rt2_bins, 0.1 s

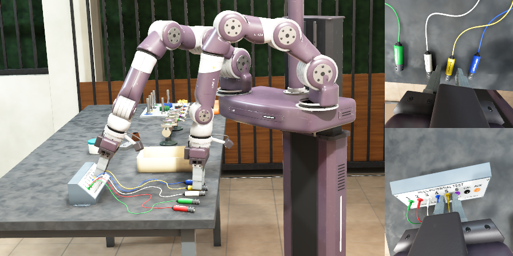R 594 -244 62, 29 -29 -91, -70 -72 0, 19. L 381 -17 25, 6 -6 -100, -76 -66 0, 37. Base. Camera 1575 1439 644, -61 -76 -23, -77 64 -4

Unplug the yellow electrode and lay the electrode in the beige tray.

0 128 128 126 128 128 128 204 128 128 126 128 128 128 180 128 128 128
